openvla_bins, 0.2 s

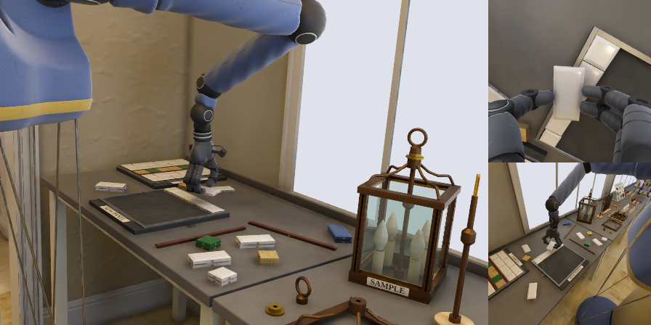R -137 92 1777, -1 95 32, -47 28 -84, 42, tips 0 -36 160, 15 28 159, -15 28 160. Base. Camera 553, 6 -97 -22

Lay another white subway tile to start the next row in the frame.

120 136 98 129 156 133 45 128 128 128 128 128 128 128 128 128 128 128 128
